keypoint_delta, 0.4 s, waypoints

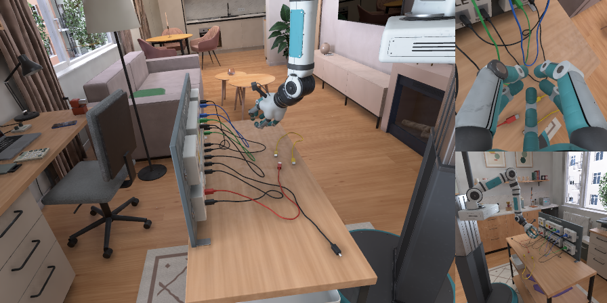R 81 411 980, -46 65 61, 89 35 30, 25, tips 0 -20 146, 20 -6 147, 12 17 147, -12 17 147, -19 -6 146. Base. Camera 1410, -4 48 87, 100 9 0

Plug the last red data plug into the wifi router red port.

R496550428576526531582519493t500500500i499500500m500500500r500500500l500500500 B500500500
